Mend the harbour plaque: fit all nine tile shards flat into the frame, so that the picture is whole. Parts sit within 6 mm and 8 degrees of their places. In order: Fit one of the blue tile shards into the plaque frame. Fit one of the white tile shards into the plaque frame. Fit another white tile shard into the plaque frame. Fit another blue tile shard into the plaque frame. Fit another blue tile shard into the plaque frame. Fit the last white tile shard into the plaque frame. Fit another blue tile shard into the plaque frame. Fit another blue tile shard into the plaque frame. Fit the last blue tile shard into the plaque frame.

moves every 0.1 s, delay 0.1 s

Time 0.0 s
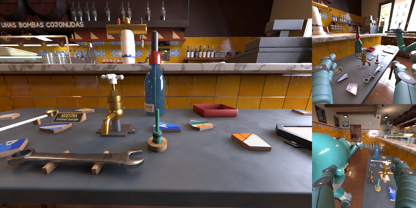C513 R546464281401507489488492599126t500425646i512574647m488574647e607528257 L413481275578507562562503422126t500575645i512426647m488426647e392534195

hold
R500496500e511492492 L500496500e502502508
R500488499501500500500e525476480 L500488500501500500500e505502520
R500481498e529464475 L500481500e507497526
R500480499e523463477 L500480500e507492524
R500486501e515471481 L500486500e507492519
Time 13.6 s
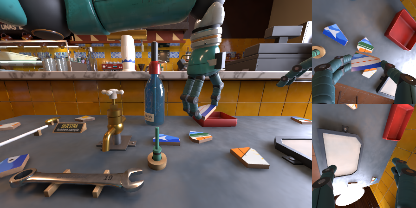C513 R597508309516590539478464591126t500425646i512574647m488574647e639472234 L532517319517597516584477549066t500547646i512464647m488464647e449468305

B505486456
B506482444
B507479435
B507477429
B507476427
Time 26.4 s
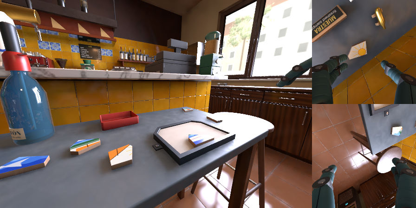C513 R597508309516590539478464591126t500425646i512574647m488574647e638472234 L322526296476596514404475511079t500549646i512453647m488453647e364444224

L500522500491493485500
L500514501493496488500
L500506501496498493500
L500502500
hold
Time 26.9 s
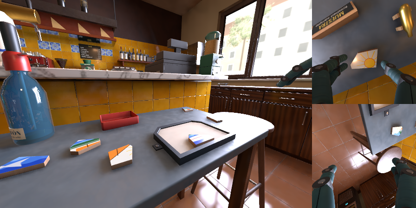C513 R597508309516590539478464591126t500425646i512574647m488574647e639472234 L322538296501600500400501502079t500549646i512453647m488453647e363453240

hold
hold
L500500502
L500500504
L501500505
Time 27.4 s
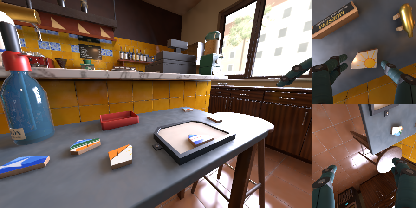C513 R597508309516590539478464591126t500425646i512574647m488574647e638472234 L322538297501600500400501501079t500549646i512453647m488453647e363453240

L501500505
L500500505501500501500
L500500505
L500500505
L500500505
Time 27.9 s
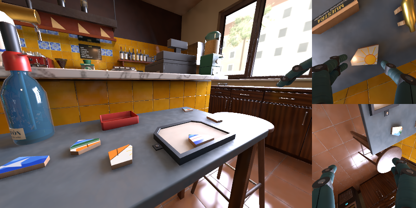C513 R597508309516590539478464591126t500425646i512574647m488574647e638472234 L323538299500600500400500502079t500549646i512453647m488453647e363454242

L500502503
L500505501
L500507499
L500506499t500495500i500504500m500504500
L500505500i500505500
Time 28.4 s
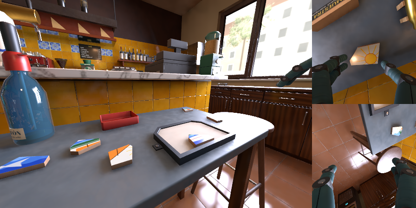C513 R597508309516590539478464591126t500425646i512574647m488574647e638472234 L323540300500600500400500501079t500549646i512453647m488453647e363455243

L500505500m500505500
Lt500497500i500505500m500505500
L500501500i500505500m500505500
Lt500496500i500505500m500505500
L500500500t500496500i500505500m500505500
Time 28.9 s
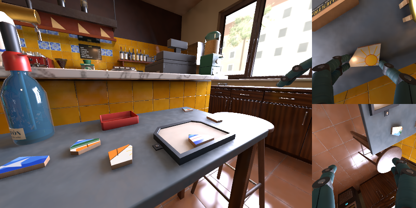C513 R597508309516590539478464591126t500425646i512574647m488574647e638472234 L323541300500600501400500501067t500544646i512460647m488459647e363456244

Lt500496500i500505500m500505500
Lt500500499i500501500m500501500
Lt500496499i500503499m500502499
Lt500491499i500505499m500505499
Lt500488499i500507499m500507499
Li500507499
L500498500t500489499i500509499m500509499
L500487500
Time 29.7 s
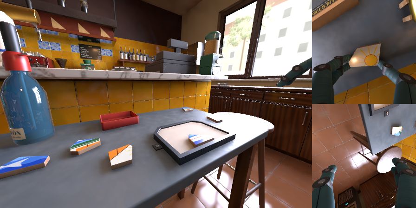C513 R597508309516590539478464591126t500425646i512574647m488574647e638472234 L323541300500600500400500501062t500541645i512463646m488461646e363455244

L500474500501502501500
L500460500502507504500
L501451500503512507500
L502446500504515509500
L503445499504516510500e501487470
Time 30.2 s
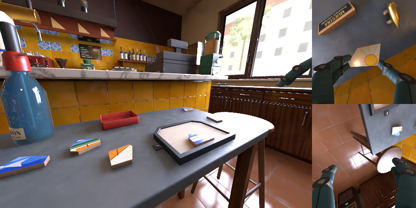C513 R597508309516590539478464591126t500425646i512574647m488574647e639472234 L323525300494600504401494511062t500541645i512463646m488461646e363449236

L507444498503516510500
L512446497502516509500
L520450493500516505500
L529455491498517502500
L537463488497516501500
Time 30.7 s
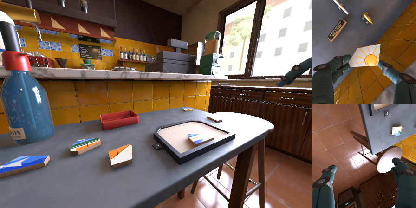C513 R597508309516590539478464591126t500425646i512574647m488574647e638472234 L328496298481597513411477539062t500541645i512463646m488461646e364443221

L544472486497516500500e502498481
L549481484496516500500e502500481
L551489484496516499500e503500482
L553496483496516499500e504500483
L554499483497517499500e503501484
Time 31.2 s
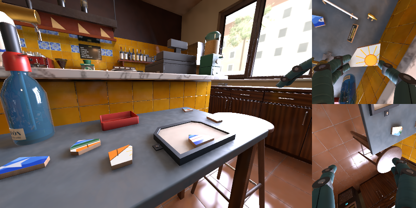C513 R597508309516590539478464591126t500425646i512574647m488574647e639472234 L352483290482598512428479566062t500541645i512463646m488461646e366442211

L554500483497517499500e502502487
L554500483497516498500e501502492
L554501485494516495500e499502501
L555501488492516492500e497501512
L556501492491517491500e494502523
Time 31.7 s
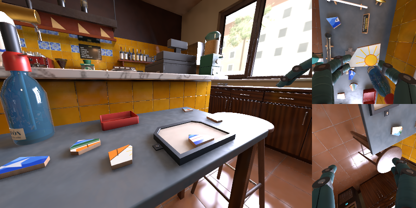C513 R597508309516590539478464591126t500425646i512574647m488574647e638472234 L380482281487599511451484586062t500541645i512463646m488461646e367442205

L556500495492517492500
L557500500494517494500
L558500504496516497500
L558500510498516498500
L556501514499517498500
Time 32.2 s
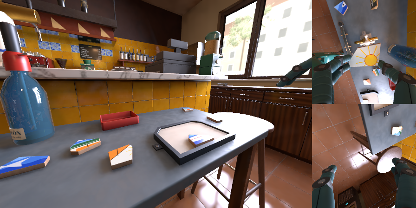C513 R597508309516590539478464591126t500425646i512574647m488574647e639472234 L410482278498600501479499598062t500541645i512463646m488461646e364443223

L555501518499517499500
L554500522500517499500e521504575
L551500525502516499500e528502567
L550500527504516500500e532502561
L549500527506517499500e534503553
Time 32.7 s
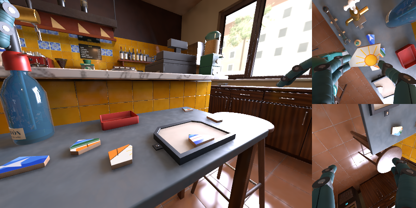C513 R597508309516590539478464591126t500425646i512574647m488574647e638472234 L439482288500600501510499599062t500541645i512463646m488461646e373444261

L549500528509517498500e535502544
L548500528510516498500e534501537
L547500528510516498500
L548500528507517498500
L548501528504517499500
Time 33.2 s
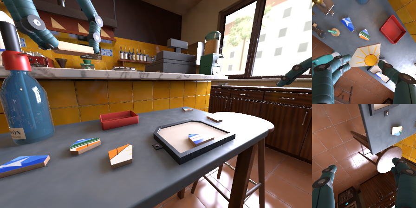C513 R597507309516590539478464591126t500425646i512574647m488574647e638472234 L465482303504599515540485591062t500541645i512463646m488461646e392445285

L548502529502517500500
L547504529502516501500
L546510528502516501500
L544516526503516501500
L540526524503517501500
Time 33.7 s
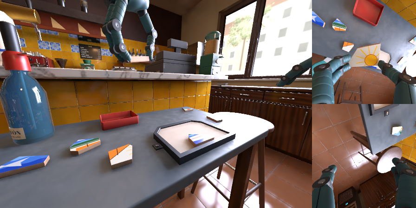C513 R597508309516590539478464591126t500425646i512574647m488574647e638472234 L491485318509598517565481573062t500541645i512463646m488461646e416448299

L534535521503517501500
L526545517502516502500
L519550512501516502500
L511554508499517504500
L506555505496516506500
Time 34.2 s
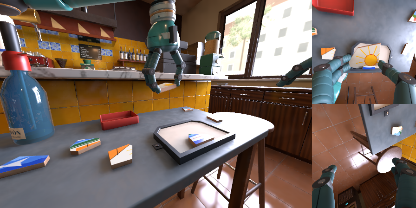C513 R597508309516590539478464591126t500425646i512574647m488574647e638472234 L508504329511598517585482549062t500541645i512463646m488461646e430460304

L502551502493515507500
L500543501492513507500
L500532501493509506500
L500522500493506505500
L500511500495504503500
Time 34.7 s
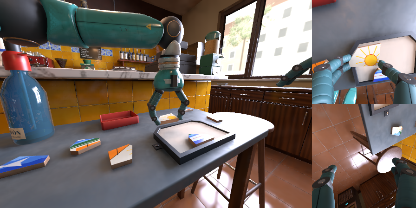C513 R597508309516590539478464591126t500425646i512574647m488574647e638472234 L510529330503600504596497527062t500541645i512463646m488461646e438472305

L500504500
hold
hold
hold
L500501501
L500502501501500500500
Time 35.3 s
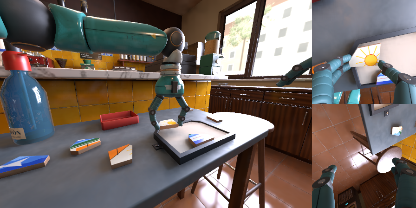C513 R597508309516590539478464591126t500425646i512574647m488574647e638472234 L510532330500600499597500524062t500541645i512463646m488461646e440473305

L500504501
L501504502
L501504502
L501504501
L500504501
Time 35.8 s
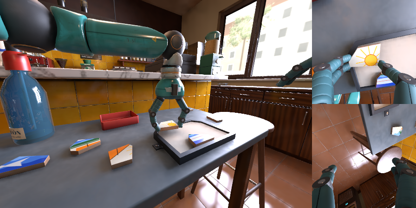C513 R597508309516590539478464591126t500425646i512574647m488574647e638472234 L510534330500600500597500524062t500541645i512463646m488461646e441474305

L500504500
L500504500
L500505500
L500505500
L500505500
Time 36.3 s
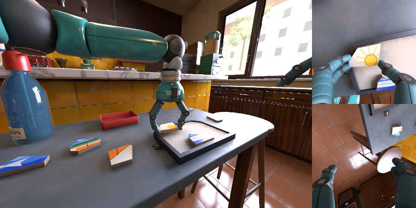C513 R597508309516590539478464591126t500425646i512574647m488574647e638472234 L510537331500600500597500524062t500541645i512463646m488461646e441476305

L500500500
hold
hold
hold
hold
hold
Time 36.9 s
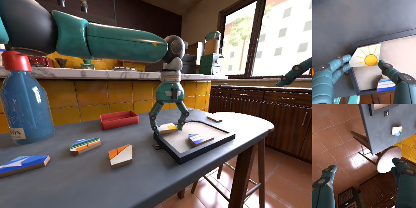C513 R597508309516590539478464591126t500425646i512574647m488574647e638472234 L510537331500600500597500524062t500541645i512463646m488461646e441476305

Lt500494500i500505500m500505500
Lt500499500i500501500m500501500
Lt500501500i500499500m500499500
Lt500502500i500497500m500497500
Lt500503500i500496500m500496500
hold
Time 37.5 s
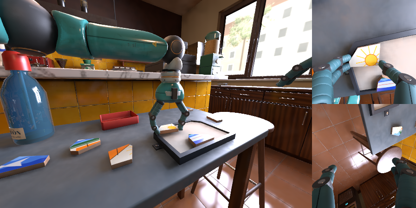C513 R597508309516590539478464591126t500425646i512574647m488574647e638472234 L510537331500600500597500524065t500543646i512462647m488460646e441476305

Lt500501500
hold
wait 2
L500489500
L500477499501499500500t500503500i500494500m500496500
L499470498506497497500t500505500i500493500m500494500
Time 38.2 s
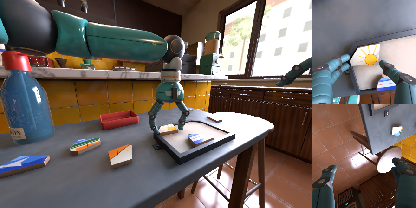C513 R597508309516590539478464591126t500425646i512574647m488574647e639472234 L510535331500600500597500524070t500545646i512459647m488457646e441475305

L497469496510495493500
L494463494513494490500i500496500
L491458491514493489500
L489455489512492490500
L488454488510491491500
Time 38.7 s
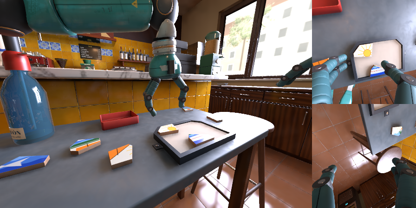C513 R597507309516590539478464591126t500425646i512574647m488574647e639472234 L508516328512597519593482531081t500550646i512452647m488452646e428466305

L487454488506491493500
L487455488502492495500
L487458488500493496500
L488463489501493497500
L491471491502494497500
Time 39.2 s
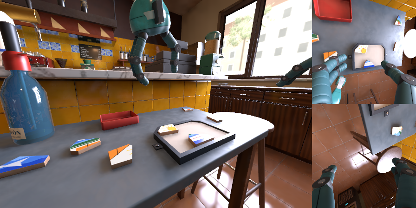C513 R597508309516590539478464591126t500425646i512574647m488574647e639472234 L501492322519593532584468543081t500550646i512451647m488452646e418455301

L493479494502496497500
L496489497
hold
hold
L501500500
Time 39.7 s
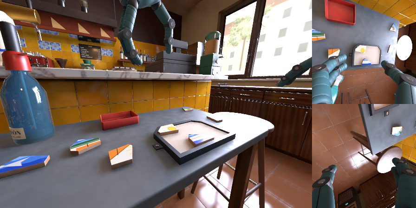C513 R597508309516590539478464591126t500425646i512574647m488574647e639472234 L498482319521591535580463547081t500550646i512451647m488452646e415450299

hold
hold
B499501501
B498505504
B495511509
B493518515
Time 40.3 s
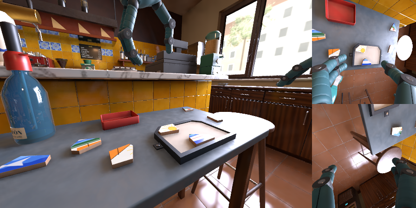C513 R597508309516590539478464591126t500425646i512574647m488574647e638472234 L498482319521591535580464547081t500550646i512451647m488452646e414450299

B490523519
B488527523
B486530526
B485533528
B484535529
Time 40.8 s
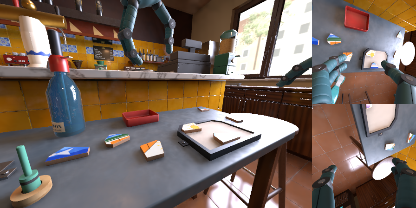C513 R597508309516591539478464591126t500425646i512574647m488574647e638472234 L498482319521591535580464547081t500550646i512451647m488452646e415450299

B484535530
B484535530
B485533529
B486531526
B488528523
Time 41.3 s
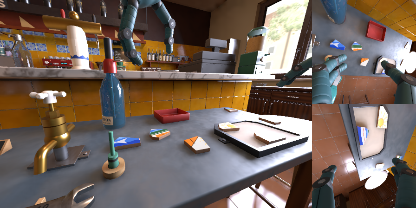C513 R597507309516590539478464591126t500425646i512574647m488574647e639472234 L498482319521591535580463547081t500550646i512451647m488452646e415450299

B490524520
B492518516
B494513511
B496507506
B499503503
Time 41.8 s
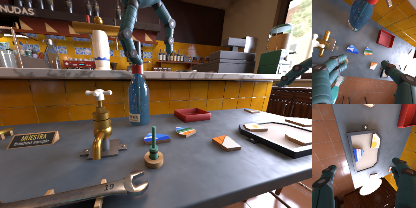C513 R597507309516590539478464591126t500425646i512574647m488574647e639472234 L498482319521591535580463547081t500550646i512451647m488452646e415450299

B500504504
B499510508
B497516513
B497522517
B496527521
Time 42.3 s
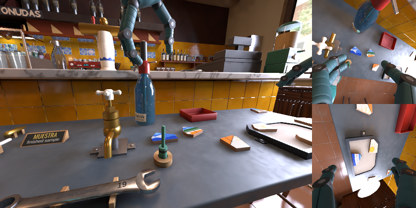C513 R597508309516591539478464591126t500425646i512574647m488574647e638472234 L498482319521591535580464547081t500550646i512451647m488452646e414450299

B495530524
B495532527
B495535528
B494536529
B494536529
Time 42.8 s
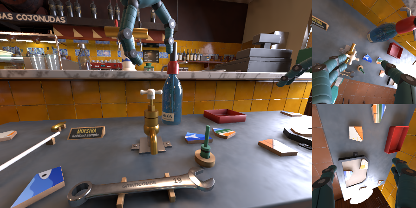C513 R597508309516590539478464591126t500425646i512574647m488574647e638472234 L498482319521591535580464547081t500550646i512451647m488452646e415450299

B494535529
B495534528
B495531525
B496528522
B497523519
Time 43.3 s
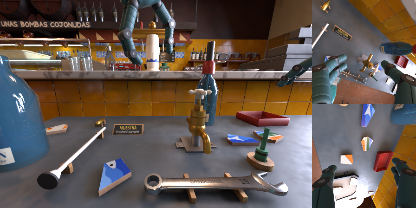C513 R597507309516590539478464591126t500425646i512574647m488574647e639472234 L498482319521591535580463547081t500550646i512451647m488452646e415450299

B497518515
B498513511
B499508506
hold
hold
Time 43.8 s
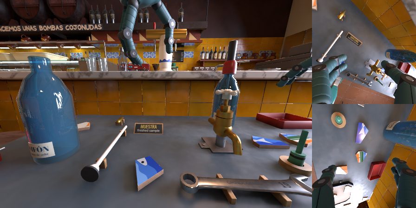C513 R597507309516590539478464591126t500425646i512574647m488574647e639472234 L498482319521591535580463547081t500550646i512451647m488452646e415450299

hold
hold
hold
L488504508498498500500
L476508516497495500500
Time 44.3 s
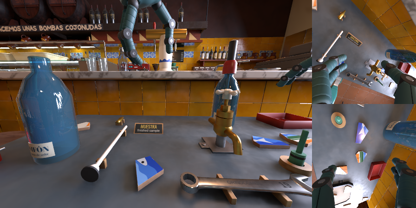C513 R597507309516590539478464591126t500425646i512574647m488574647e639472234 L498482319521591535580463547081t500550646i512451647m488452646e415450299

L465512523496493500500
L459514527496491500500
L457516529497490501500
L456516529499490501500
L456517528499490501500
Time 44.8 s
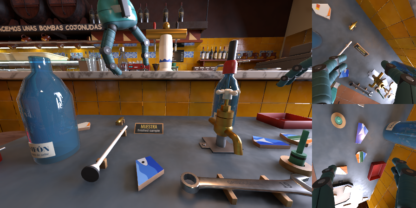C513 R597507309516590539478464591126t500425646i512574647m488574647e639472234 L480489332516593532573467560081t500550646i512451647m488452646e402455294

L455518527498490502500
L455520525497491502500
L455522522497491501500
L454525517497490501500
L454528512498490501500
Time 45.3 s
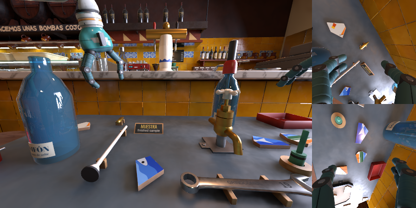C513 R597508309516590539478464591126t500425646i512574647m488574647e638472234 L456499346509595530562471573081t500550646i512451647m488452646e391460288

L456531506498490501500e482505484
L458534501496490501500
L461536496493490501500
L463540494490491501500
L469541494488491500500
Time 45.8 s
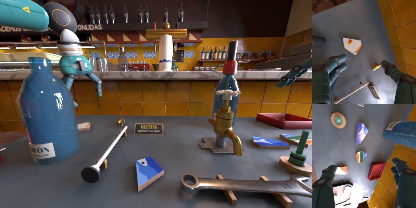C513 R597508309516590539478464591126t500425646i512574647m488574647e639472234 L432517348502597523548479585081t500550646i512451647m488452646e382465280

L477540495488491500500
L487533498488493500500
L494524500489496500500
L498513500494498500500
L500504500498499500500
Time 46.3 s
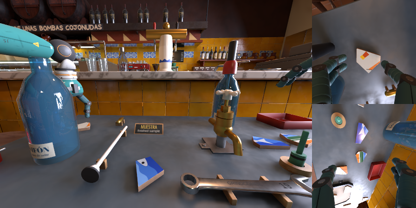C513 R597508309516590539478464591126t500425646i512574647m488574647e638472234 L422535346500600502536498593081t500550646i512451647m488452646e383472282

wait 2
L500500500
hold
L500500501
L500501503
L501503504500501500500
